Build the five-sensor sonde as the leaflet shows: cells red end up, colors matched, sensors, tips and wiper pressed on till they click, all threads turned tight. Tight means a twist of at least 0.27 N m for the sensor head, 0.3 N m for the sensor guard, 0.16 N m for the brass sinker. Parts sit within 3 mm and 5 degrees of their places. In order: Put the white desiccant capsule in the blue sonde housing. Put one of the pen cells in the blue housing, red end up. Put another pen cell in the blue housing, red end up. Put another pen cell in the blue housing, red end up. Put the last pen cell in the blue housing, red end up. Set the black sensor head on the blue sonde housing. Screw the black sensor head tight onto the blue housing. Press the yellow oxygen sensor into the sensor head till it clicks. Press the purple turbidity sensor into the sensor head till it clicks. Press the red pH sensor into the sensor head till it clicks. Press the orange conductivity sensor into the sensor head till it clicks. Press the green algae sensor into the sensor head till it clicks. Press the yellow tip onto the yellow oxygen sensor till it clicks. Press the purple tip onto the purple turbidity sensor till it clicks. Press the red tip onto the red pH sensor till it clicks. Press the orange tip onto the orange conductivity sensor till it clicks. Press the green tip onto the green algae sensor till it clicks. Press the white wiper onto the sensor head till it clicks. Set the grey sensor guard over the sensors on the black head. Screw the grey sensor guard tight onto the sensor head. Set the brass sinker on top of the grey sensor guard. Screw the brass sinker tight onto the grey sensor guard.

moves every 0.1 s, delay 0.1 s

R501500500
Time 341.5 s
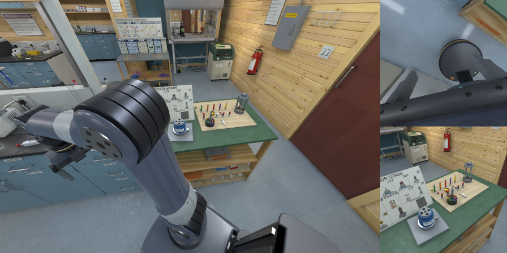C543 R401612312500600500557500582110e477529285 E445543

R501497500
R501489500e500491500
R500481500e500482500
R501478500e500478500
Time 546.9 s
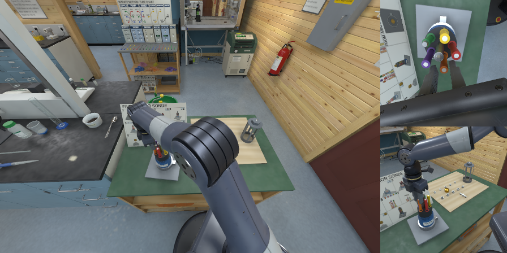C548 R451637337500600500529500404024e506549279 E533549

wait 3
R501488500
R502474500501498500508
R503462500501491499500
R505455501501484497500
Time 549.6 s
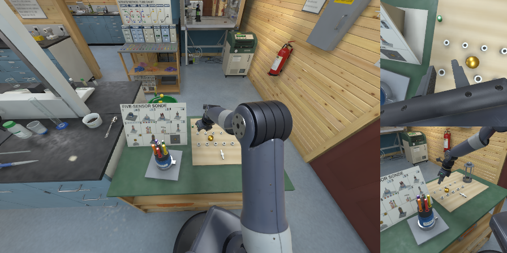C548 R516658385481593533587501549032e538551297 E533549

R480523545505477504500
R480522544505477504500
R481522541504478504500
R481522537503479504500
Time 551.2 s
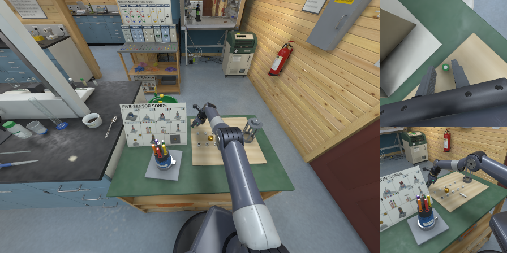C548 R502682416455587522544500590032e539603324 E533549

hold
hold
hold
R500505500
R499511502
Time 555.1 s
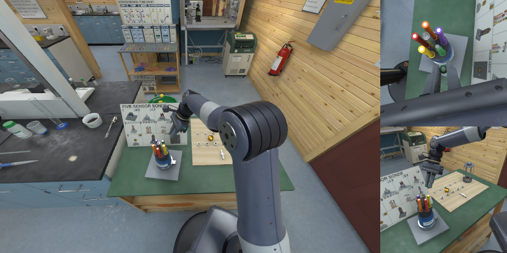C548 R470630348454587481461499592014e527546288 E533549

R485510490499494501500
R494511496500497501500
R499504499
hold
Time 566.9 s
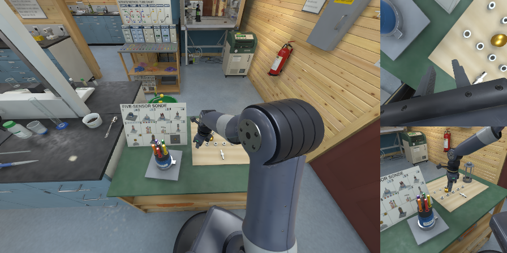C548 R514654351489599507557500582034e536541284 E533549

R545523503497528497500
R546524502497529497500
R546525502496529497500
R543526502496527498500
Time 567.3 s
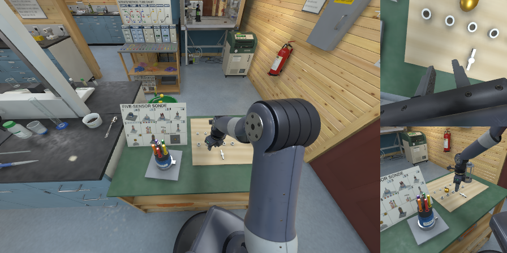C548 R534665352496600506587501550034e543545291 E533549

R538527502497525498500
R527528500497520499500
R514525500498513499500
R506515499500507499500
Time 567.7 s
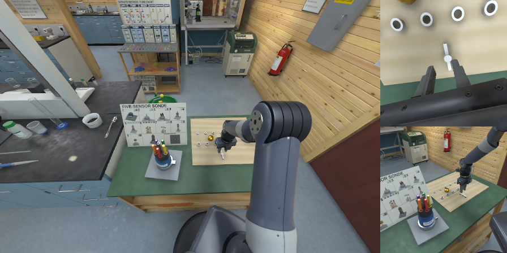C548 R550678354499600500599501515034e550553300 E533549

R502505499
hold
R500499499
hold
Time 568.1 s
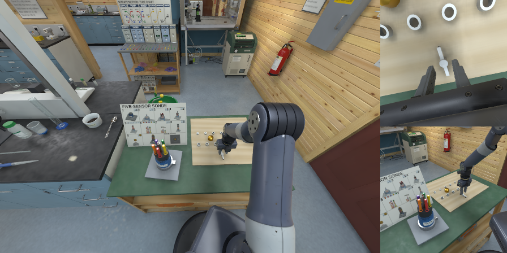C548 R551682354500600500600500509034e550556303 E533549

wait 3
R500506499
R500513499
R501515499
R501513499
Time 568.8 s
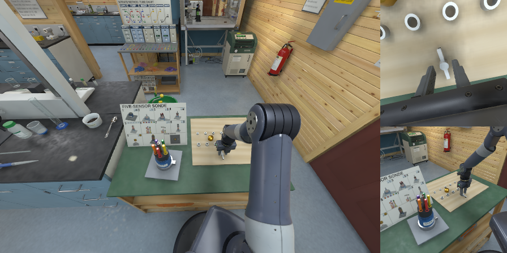C548 R551686354500600500600500509034e550558304 E533549

R501508499
hold
R500499499
R500499499500500500466
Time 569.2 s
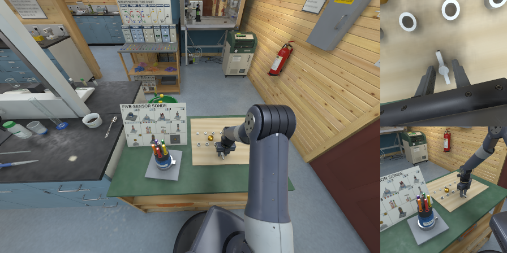C548 R551689354500600500600500509034e550560306 E533549

hold
hold
hold
hold
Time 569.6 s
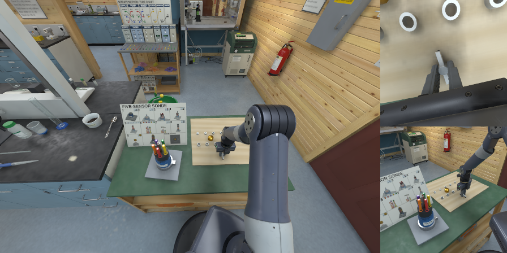C548 R551689354500600500600500509017e550560306 E533549

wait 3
R499487499500497501500
R495475498500494501500
R486467496500489500500
R476465495500485500500
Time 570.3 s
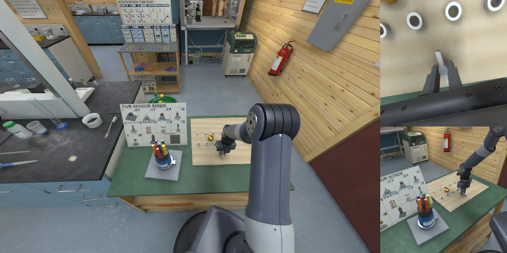C548 R550684354499600500599501513017e550557303 E533549

R468465494500483500500
R463467494500482500500
R461470494500482500500
R460472493499483500500
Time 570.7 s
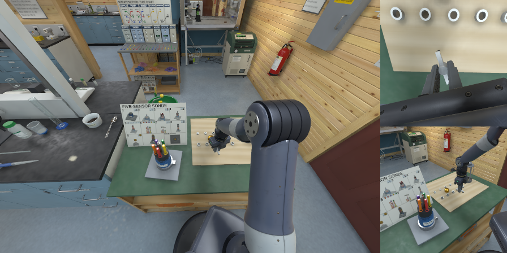C548 R537669352500600500593500538017e543548294 E533549

R460473492499483500500
R459473493500482501500
R459473493500482501500
R459474493500482500500
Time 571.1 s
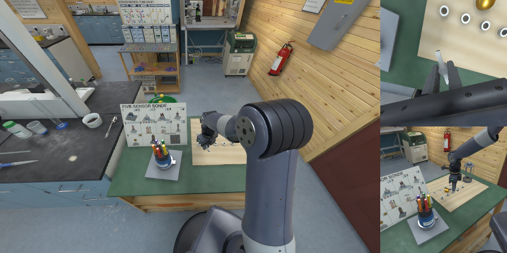C548 R519657349500600500579500561017e535543287 E533549

R458474493500482500500
R458475493500482501500
R459474493500483501500
R459474493500483500500
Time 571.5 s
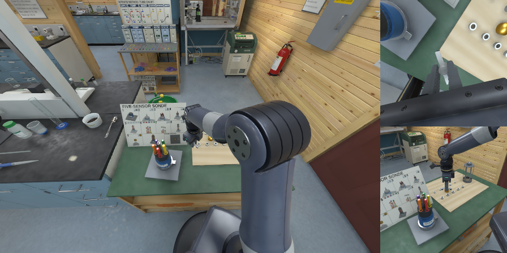C548 R500645346500600500559500580017e528540281 E533549

R459475493500482500500
R459474493500482500500
R459474493500483500500
R459475493499483501500
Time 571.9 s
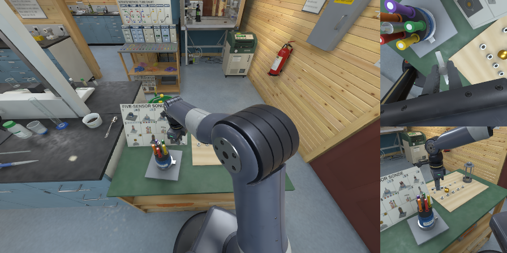C548 R482634343500600500535499594017e522540277 E533549

R458476493499482501500
R459480493500483500500
R470497494500487500500
R482511497500492501500
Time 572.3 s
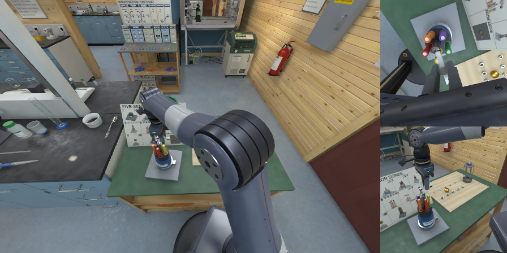C548 R463624340500600500510500600017e514543276 E533549

R493511499500496501500
R499504499
hold
hold
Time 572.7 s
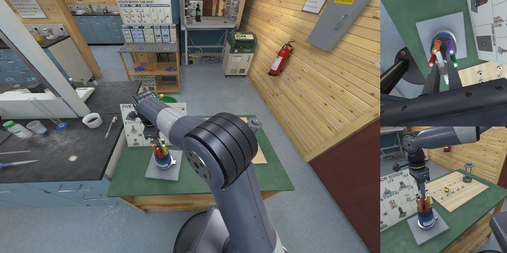C548 R458627339500600500501500600017e511545278 E533549

hold
R502502499
R502504499
R501505499
R501505499
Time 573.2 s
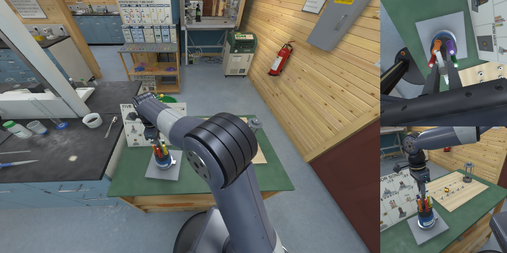C548 R458629339500600500502500600017e511545278 E533549

R501505499
R501505499
R501505499
R501504500
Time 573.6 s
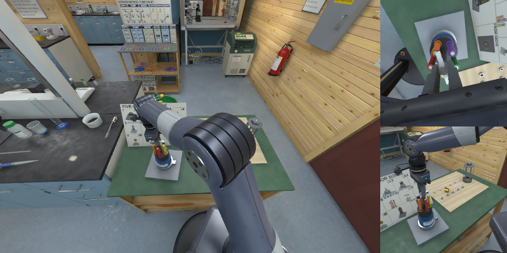C548 R458631339500600500502500600017e511545278 E533549

R501504500
R501505500
R501507499
R501508499
R501510499
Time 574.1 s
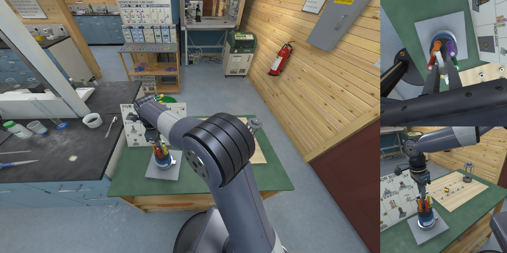C548 R458632339500600500502500600017e511545279 E533549

R501510499
R501511499
R501512499
R501513499
R501500500500500500500
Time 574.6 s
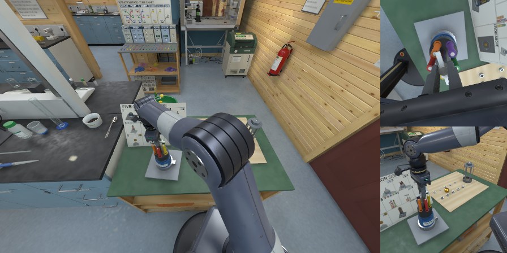C548 R458632339499600500502500600017e510546279 E533549

hold
hold
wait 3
R501498499500500500500
R501497499
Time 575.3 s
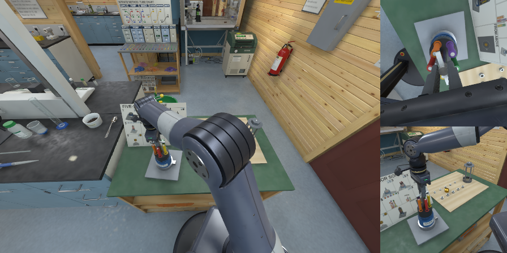C548 R458632339499600500502500600017e511545278 E533549

hold
hold
R501497499500500500510
R501498499
hold
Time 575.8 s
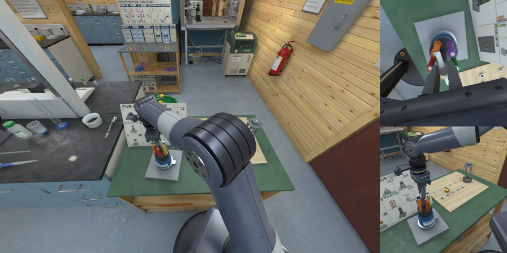C548 R459632338499600500502500600019e511545278 E533549

hold
hold
hold
R501488500
R502477500500500500540
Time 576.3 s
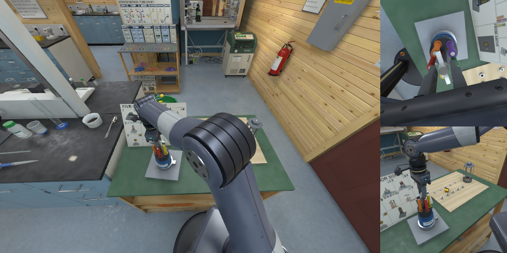C548 R459631338500600500502500600027e511545278 E533549

R512474503500501500540
R524478508500502500537
R538487512500503500500
R548496515500503500500
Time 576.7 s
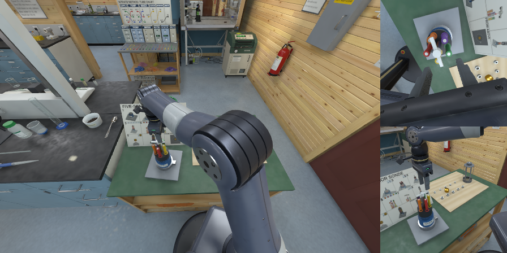C548 R466621341499600500504500600054e515542277 E533549

R552501517500503500500
R551503517500503500500
R552503517500503499500
R552502516500503499500
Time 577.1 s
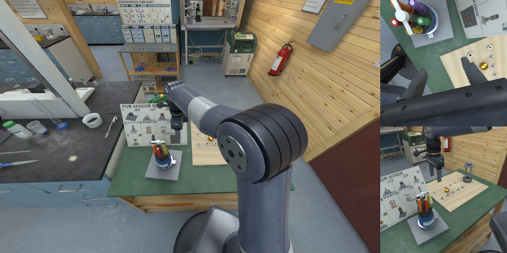C548 R488622349499600500508500600068e525539277 E533549

R552503516500503500500
R552503517500503500500
R552503516500503499500
R552503516500503499500
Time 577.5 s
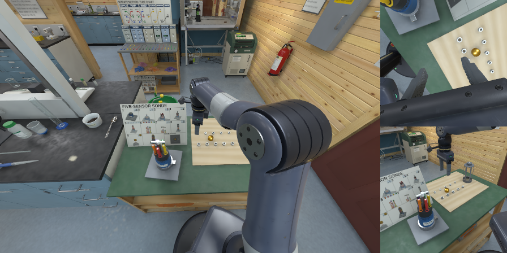C548 R511623357499600499513501599068e533539280 E533549

R552503516501503500500
R552503517501503500500
R552502517500503499500
R552503517500503499500
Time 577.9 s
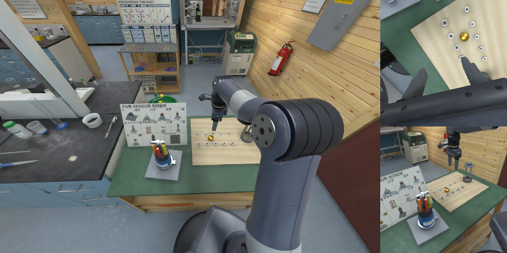C548 R533625365499600500517500598068e542540284 E533549

R551503516500503500500
R551503515500503500500
R552503516501503499500
R551503516501503499500
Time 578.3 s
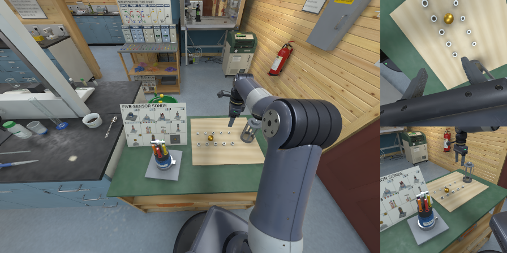C548 R556626373499600499522501598068e551545291 E533549

R552502516500503500500
R551503516500503500500
R552503516500503500500
R551503516500503500500
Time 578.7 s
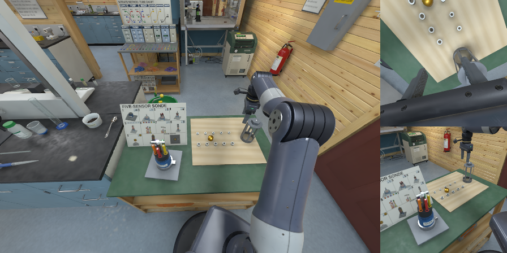C548 R579628381499600499526501596068e561553298 E533549

R550505516501503499500
R547509515501503499500
R534517510500503500500
R519521505
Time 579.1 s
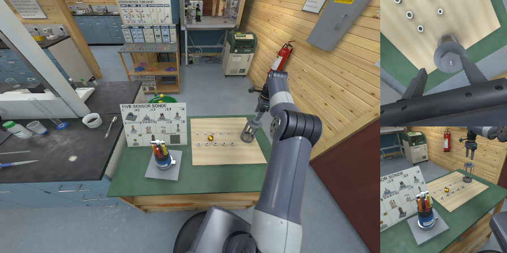C548 R599631388499600500531501595068e572568307 E533549

R508514501
hold
R500500499
hold
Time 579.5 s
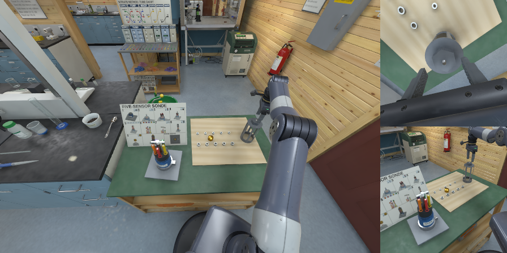C548 R603637389499600499531501595068e575573309 E533549

hold
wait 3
R499498498
hold
hold
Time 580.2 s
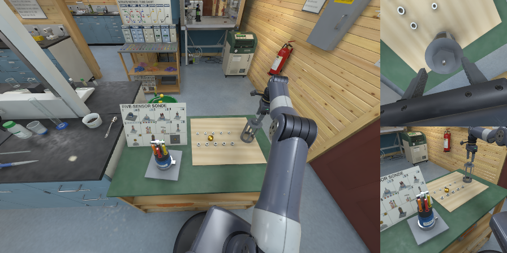C548 R602637389500600499531501595068e575573309 E533549

hold
R500510499500502500500
R500520499501503500500
R500523500501503500500
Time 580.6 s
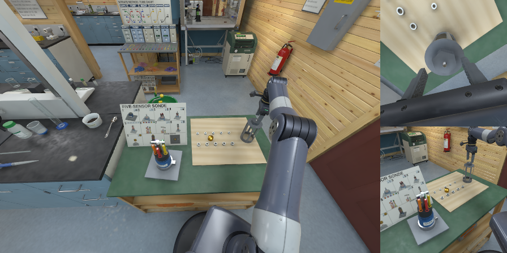C548 R602640389499600499533501594068e575573310 E533549

R500520499500503500500
R499512499
hold
R500499499
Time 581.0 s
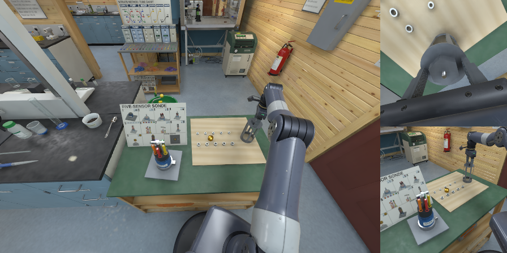C548 R602647389499600500536501593068e575575310 E533549

R501499499500500500460
R501499499500500500460
R500499498500500500460
R500499498500500500460
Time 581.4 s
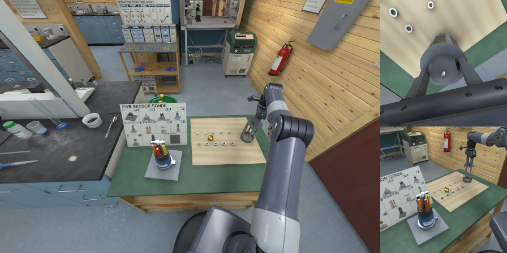C548 R602647389500600499536501593054e575576311 E533549

R500499499501500500460
R500499499501500500490
R500499499500500500490
R500499499500500500490
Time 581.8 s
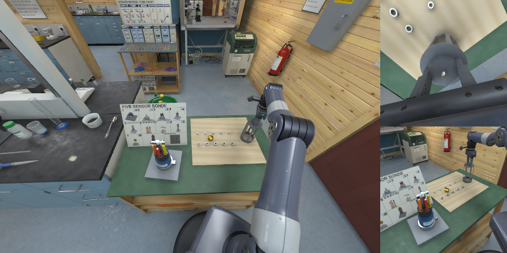C548 R602647389500600500536500593046e575575310 E533549

hold
hold
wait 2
R500487499
R497474498500499500500
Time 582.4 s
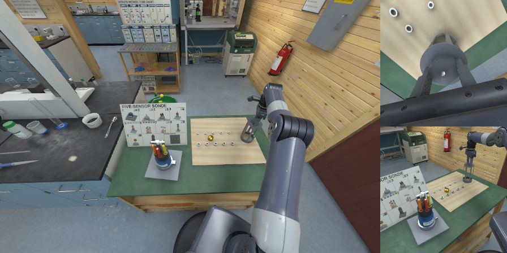C548 R602647389500600499536501593046e575575310 E533549

R486465494501497500500
R474464490500495500500
R464466486500494500500
R458471485500493500500
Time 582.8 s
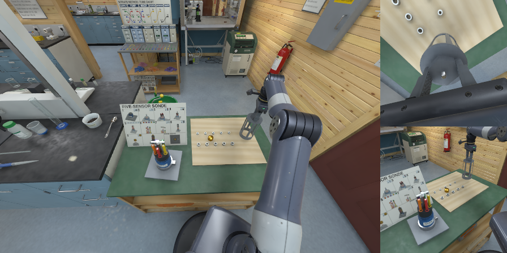C548 R594632387500600500531500595046e571567307 E533549

R455474483500493500500
R454477483500493500500
R453478482500493500500
R454479482500494500500
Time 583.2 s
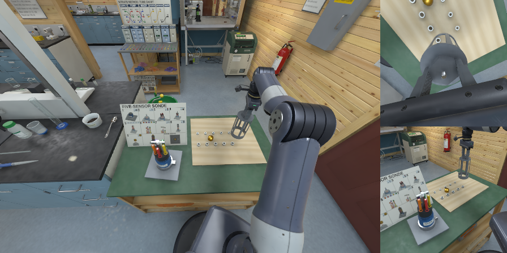C548 R574622380500600500521500598046e561553298 E533549

R454479483500494501500
R453480483500493501500
R453480482500493500500
R453479482500494500500
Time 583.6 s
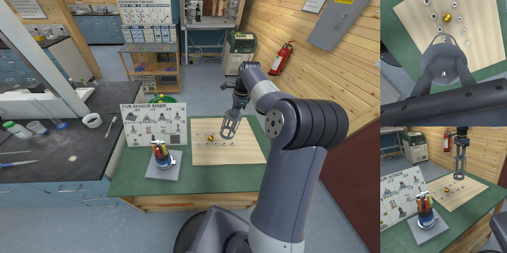C548 R553614372500600500511500599046e552544290 E533549

R454479483500494500500
R454480483500493500500
R453480482499493501500
R453480482500494501500
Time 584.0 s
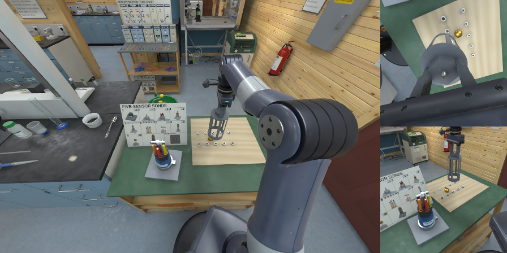C548 R532605365500600500500500600046e543539282 E533549

R454480483500494500500
R454480483500493500500
R453480483500493501500
R454480483500494501500
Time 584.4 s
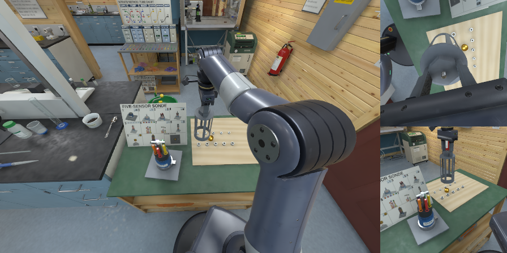C548 R512597358500600500490500600046e537537277 E533549

R453480483500494500500
R453480483500493500500
R454480483500493501500
R454480483500494501500
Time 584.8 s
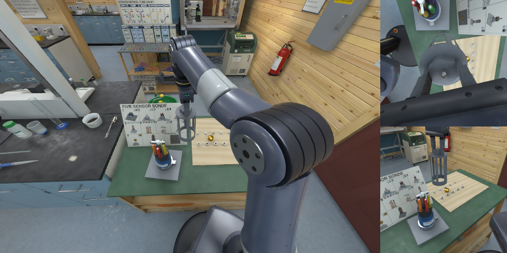C548 R491589350500600500481500598046e529537275 E533549

R453480483500493500500
R454481483500493500500
R454483483500494501500
R457488484500494501500
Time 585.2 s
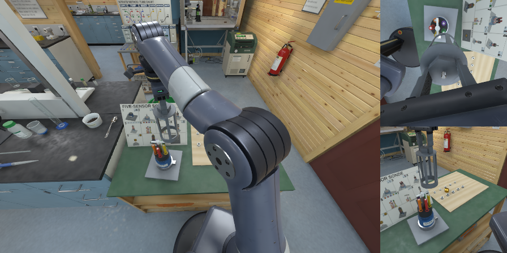C548 R470580343500600500471500596046e520540276 E533549

R468502488500495500500
R483514493500497500500
R493512496
R499504499
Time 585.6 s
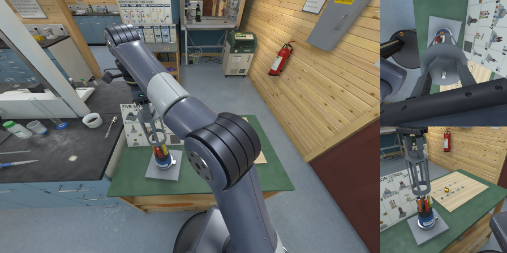C548 R458582339500600500465500594046e512544277 E533549

hold
hold
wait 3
R502499499
R503499499
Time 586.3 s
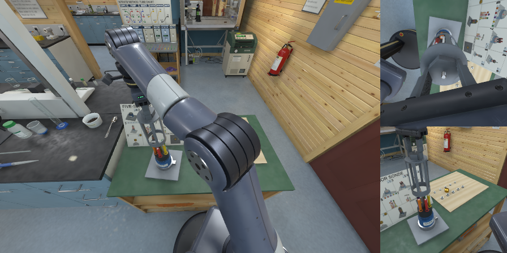C548 R458583339500600500465500594046e512544277 E533549

hold
hold
hold
R501505498
R501511497
